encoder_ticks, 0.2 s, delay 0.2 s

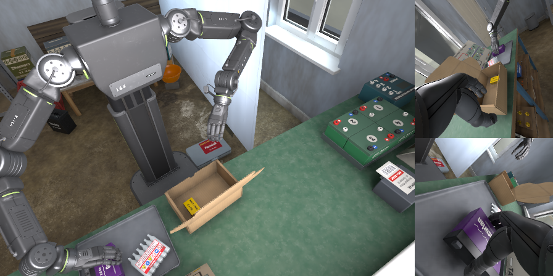R joints 33 61 -55 66 118 -57 -115, 478 -392 788, 26 -1 -97, 3 100 0, 81, tips 13 -11 103, 18 97 99, 3 89 105, -10 88 102, -23 85 88. L joints 36 75 -66 137 53 -34 10, 360 150 932, 10 -14 -98, -55 82 -17, 44, tips 13 -11 104, 18 -68 105, 3 -67 105, -10 -68 102, -23 -70 92. Torso joints 768. Base. Camera 871 -189 1616, -56 34 -75, 59 81 -8
2429,2737,1419,2803,3387,1401,745,81,13,-11,103,18,97,99,3,89,105,-10,88,102,-23,85,88,2460,2906,1301,3612,2654,1665,2161,44,13,-11,104,18,-68,105,3,-67,105,-10,-68,102,-23,-70,92,768,0,0,2048

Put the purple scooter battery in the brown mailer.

2442,2760,1406,2835,3394,1404,765,66,14,23,105,17,80,105,3,74,106,-10,80,104,-24,86,87,2460,2907,1301,3613,2655,1666,2161,44,12,-11,104,17,-68,105,3,-68,105,-10,-69,102,-23,-70,92,767,0,0,2048
